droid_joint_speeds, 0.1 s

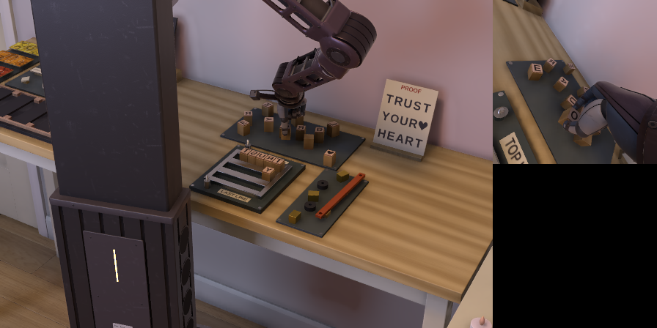R joints 1 58 -59 103 -11 -34 76, 323 -243 877, 0 0 -100, 99 14 0, 9, tips 13 24 104, 13 55 105, 5 37 57, -8 34 51, -17 34 46. Torso joints 898. Base. Camera -1359 -616 1858, 81 23 -53, 27 -96 -1

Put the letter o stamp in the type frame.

[-0.41, 0.16, 0.21, 0.53, -0.26, -0.45, 0.34, 1.00, 0.000, 0.000, 0.000, 0.000, 0.000, 0.000, 0.000, 0.000, -0.010, 0.000, 0.000, -0.009, 0.000, 0.000, 0.000, 0.000, 0.000, 0.000, 0.00]
